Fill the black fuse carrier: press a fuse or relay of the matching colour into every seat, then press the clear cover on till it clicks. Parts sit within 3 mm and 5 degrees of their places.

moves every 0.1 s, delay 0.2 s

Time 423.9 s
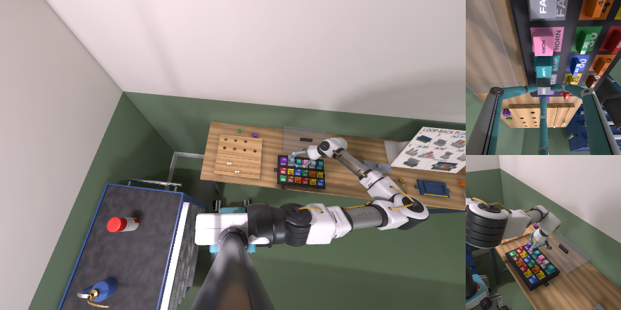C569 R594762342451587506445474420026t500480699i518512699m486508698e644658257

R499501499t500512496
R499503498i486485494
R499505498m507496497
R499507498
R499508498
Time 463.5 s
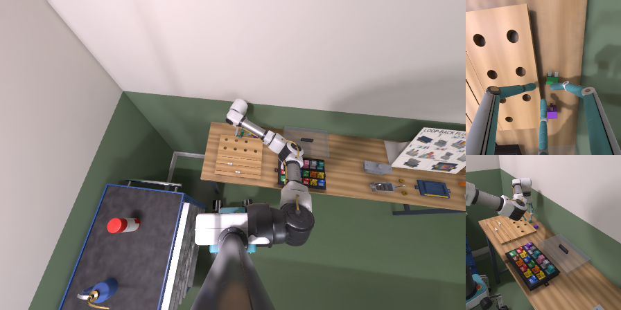C569 R520769389513599497566493575039t500473699i522513699m478513699e573702327

R498498494499499501500
hold
hold
R499490497e505491503
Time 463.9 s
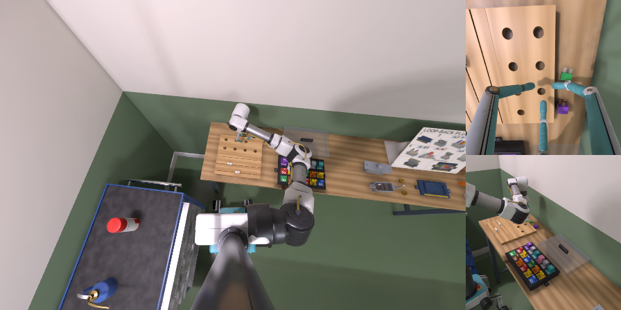C569 R519766382511599498562495578043t500472699i524514699m476514700e582701324

R499482493500499500500e512483505
R499477477501495502500e527477501
R500479457501492505500e539480492
R501482441501489507500e545488482
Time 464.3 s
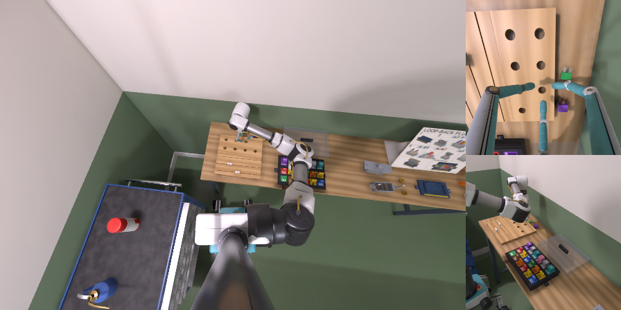C569 R520763381510599498562495578043t500472699i524514699m476514700e583699325

R502485436500488508500e543496477
R500489445500489506500e534500479
R500492459499492505500
R499495476
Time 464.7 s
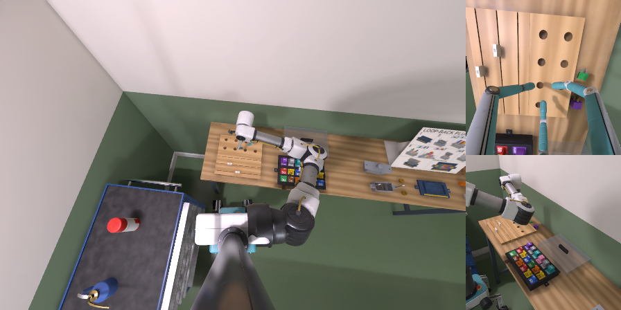C569 R519757364503600501553498585043t500472699i524514699m476514700e595694321

hold
hold
hold
hold
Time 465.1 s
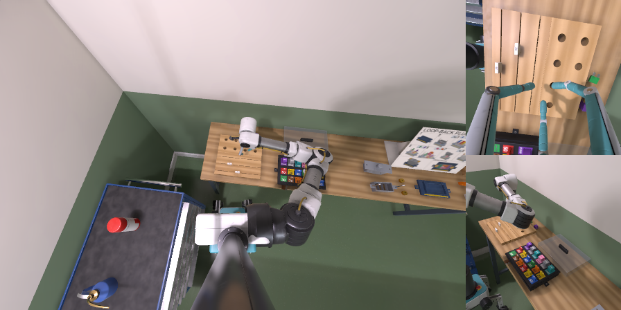C569 R519756356500600500548500588043t500472699i524514699m476514700e601695317

R509499497
R521499496
R541499494
R558499492
R572499490
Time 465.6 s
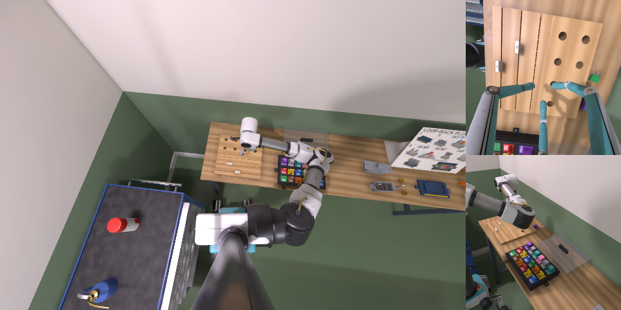C569 R522756356500600500548500588043t500472699i524514699m476514700e603694316

R579499489
R579499489
R574499490e547470450
R560498492e536473458
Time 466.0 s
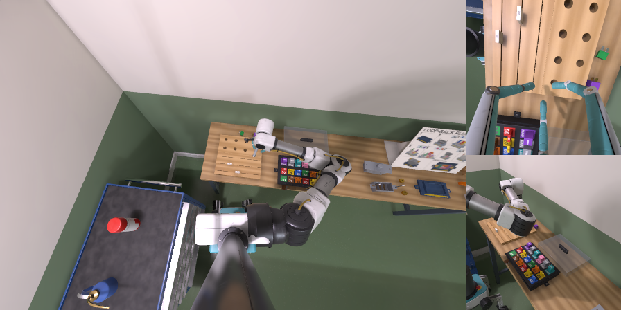C569 R546756353500600500548500588043t500472699i524514699m476514700e623687299

R544498494e525478469
R525498496
hold
hold
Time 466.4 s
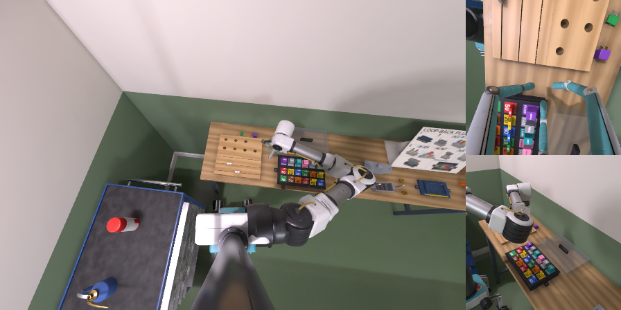C569 R563756351499600500548500588043t500472699i524514699m476514700e631681289

hold
hold
hold
hold
hold
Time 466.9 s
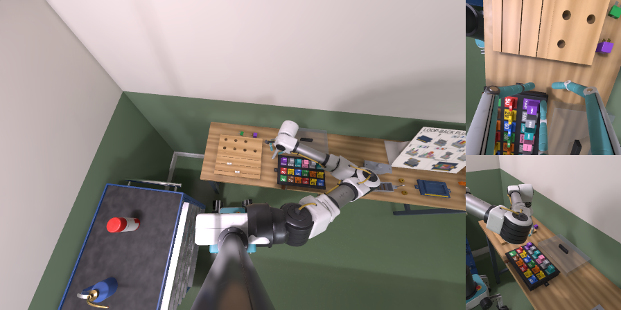C569 R567756350500600500548500588043t500472699i524514699m476514700e633679287

hold
R499498509501497498500
R501498521502493496500
R502498541504487493500
R504498557505482490500
R505498571506478487500
R505497578506475485500e466505545
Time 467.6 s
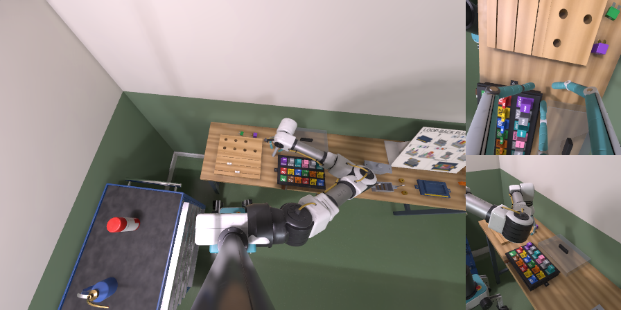C569 R567756356503600502542497591043t500472699i524514699m476514700e630681291

R505498579505475485500
R505497574504476485500
R505498560503481487500
R504498544502486490500
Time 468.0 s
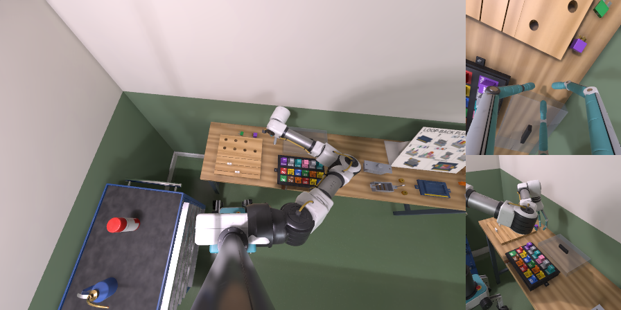C569 R570756381516598510516488598043t500472699i524514699m476514700e619684305

R502498525502492494500
hold
hold
hold
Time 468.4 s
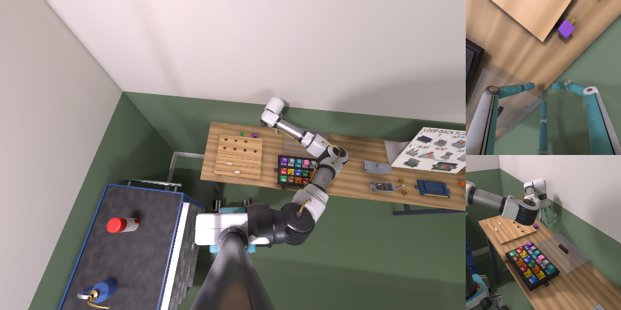C569 R573755399526595515496485599043t500472699i524514699m476514700e610683315

R499499499
hold
R494499500
R484499501
R467499503
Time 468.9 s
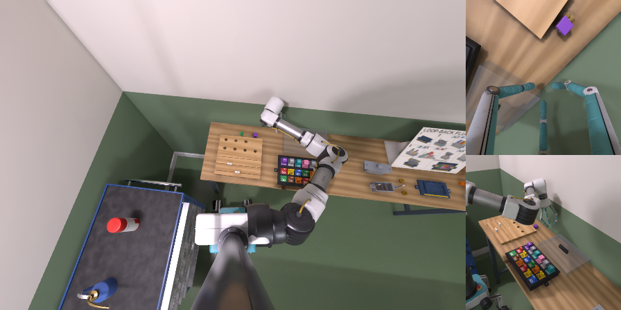C569 R573755399526595516496484599043t500472699i524514699m476514700e610684315

R448498505e470504522
R432498506e458505528
R422498508e449505531
R419498508e443506530
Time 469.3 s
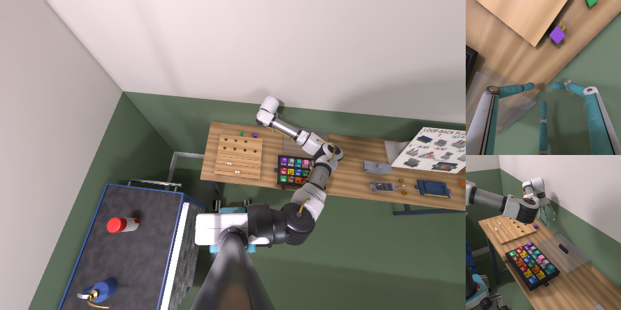C569 R565755400526595516496484599043t500472699i524514699m476514700e605685319

R420499508e441505528
R430499506
R445498505
R463498503
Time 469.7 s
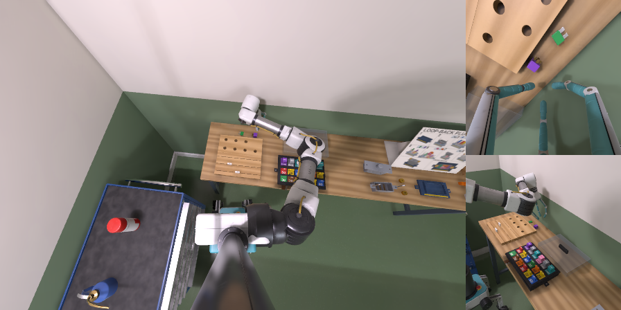C569 R540755403526595516496485599043t500472699i524514699m476514700e588686329

hold
hold
R498499499
hold
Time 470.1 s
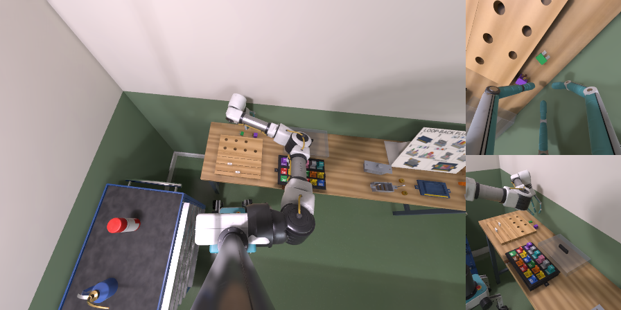C569 R526755405527595516496484599043t500472699i524514699m476514700e577687333

hold
Rt500505500i495497500m505497500
Rt500511500i490495500m510494500
Rt500511500i490495500
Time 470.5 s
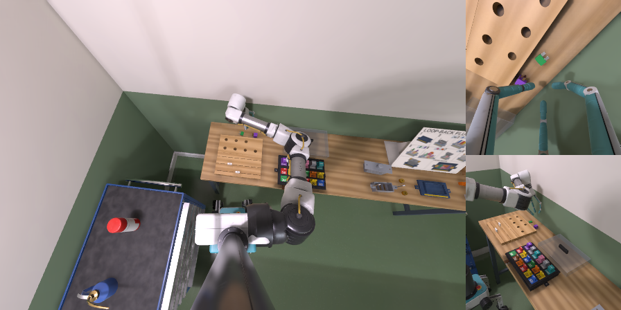C569 R526755405526595516496484599040t500473699i523513699m477513700e576687333

Rt500509497i488493496m512493496
Rt500501500i499499500m501499500
Rt500506498i492495497m508495497
Rt500517494i480488491m520488491
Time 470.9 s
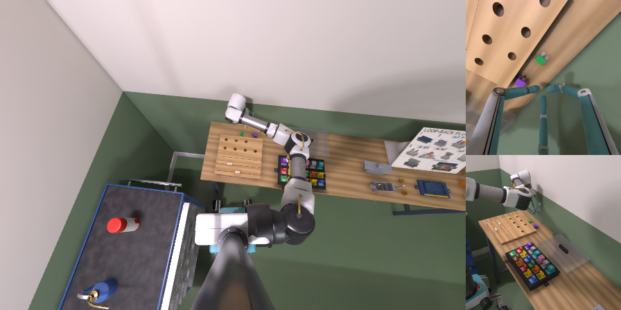C569 R525755405526595516496484599013t500486698i510506697m490506697e576687333

Rt500499501i500500501m500500501
Ri509506504m491506504
hold
hold
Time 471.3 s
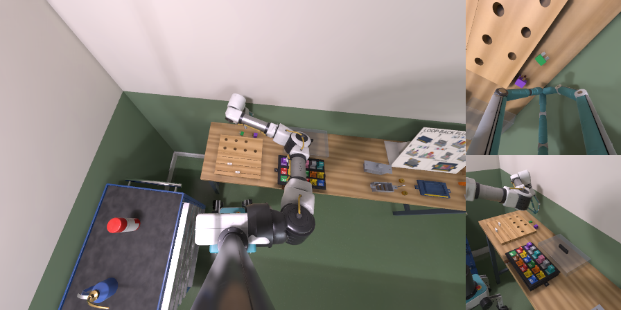C569 R525755405526595516496484599004t500489697i507503697m493503697e576687333

hold
R499501497500504501500
R499506495500511503500
R499514491500524506500
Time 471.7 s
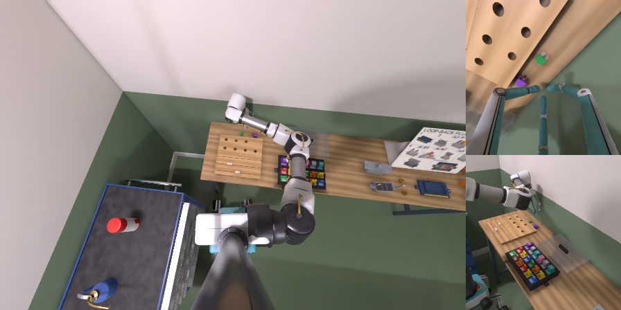C569 R525755405526595516496484599018t500485699i513508699m487507699e576687333

R499522487500538510500
R500529484500549511500e496524490
R500533482499555511500e496526489
R500533483498551509500
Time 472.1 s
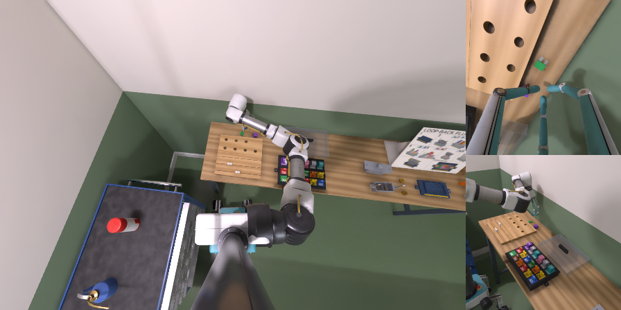C569 R525760402522597509525485596018t500485699i513508699m487507699e575691332

R499531485497542506500
R499527490498528503500
R498523494499515501500
R497517498
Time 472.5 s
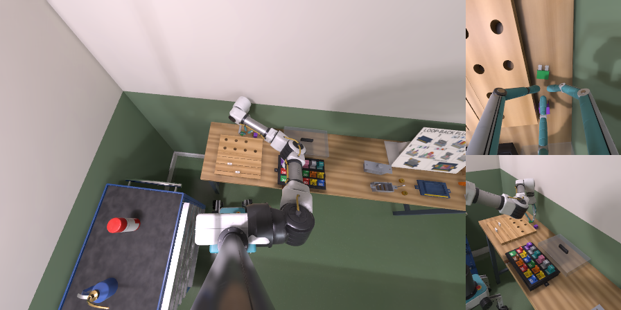C569 R525771396514599497572492569018t500485699i513508699m487507699e574699328

R494509500500502500500
R489503503
R484499505
R483499506
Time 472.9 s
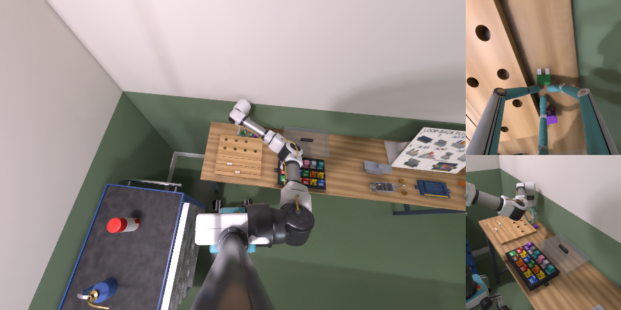C569 R524777395513599494578493562018t500485699i513508699m487507699e571702327

R484499505
R488498503
R493497501
R497494500
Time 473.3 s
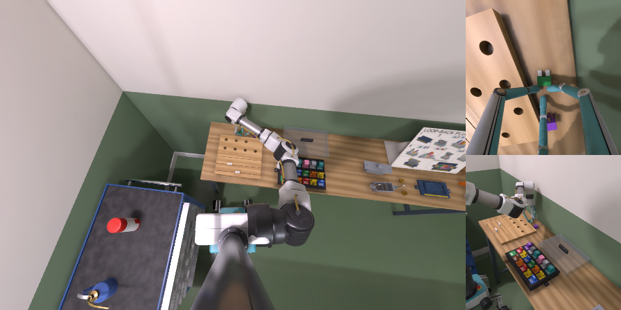C569 R519777397513599494578493562018t500485699i513508699m487507699e566702329

R501490499
R502488498
hold
hold
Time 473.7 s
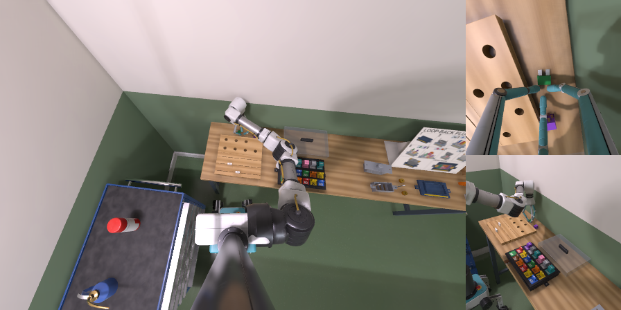C569 R518775398513599495578493562018t500485699i513508699m487507699e566701329

hold
hold
R498486500500499500500t500493500i505503500m495503500
R496475500500498499500t500488500i510506500m490506500e499487507
R492474502500497498500t500489500i510506500m490506500
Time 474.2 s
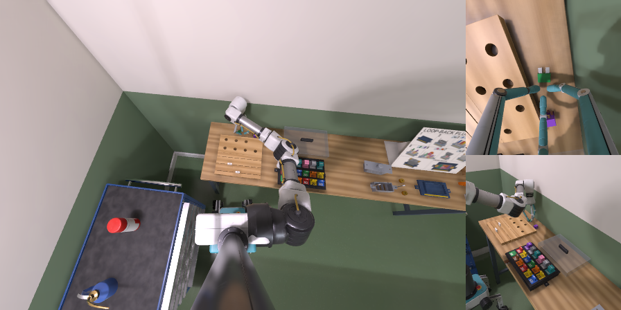C569 R519774398513599495578493562018t500485699i514508699m486508699e566701329

R490482502499496497500
Ri502501500
R495496500
hold
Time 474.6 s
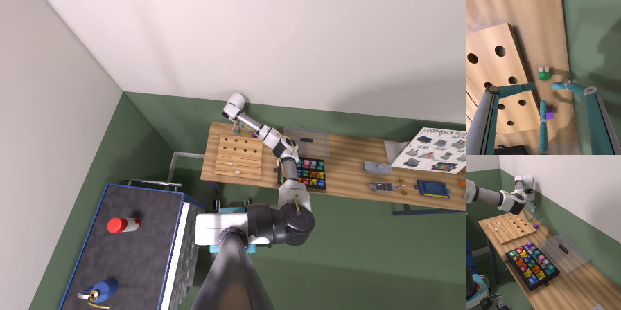C569 R516767399516599494576492565043t500472699i524514699m476514699e564697332

hold
hold
R499506499
R499513499500501499500
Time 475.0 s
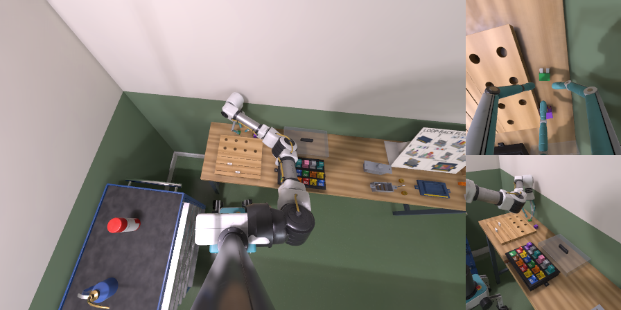C569 R516767399516599494575491565044t500472699i524514699m475514699e563697332

R500520499
R500523499
R500522499
R500519499
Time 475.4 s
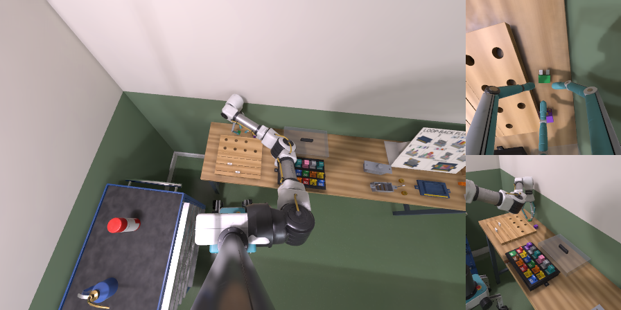C569 R516771399517598494576491565044t500472699i524514699m475514699e562698331

R499511499
R499505499
hold
hold
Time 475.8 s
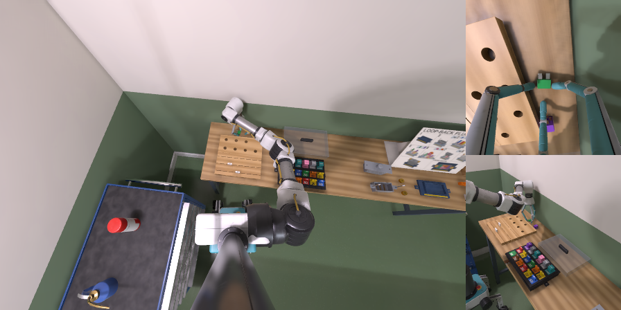C569 R516777399517598494576491565043t500472699i524514699m475514699e561700330

Rt500504500i497497500m504498500
hold
Rm504498500
Rt500504501i497498501m504498500
Rt500502500i498498500m503498499
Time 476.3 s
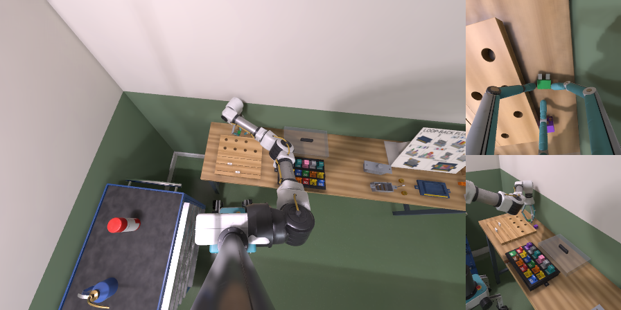C569 R516777399517598494576491565037t500475699i521513699m478513699e561700331

Rt500504499i495497499m505497499
Rt500504499i494496499m505497499
Rt500504499i495496499
hold
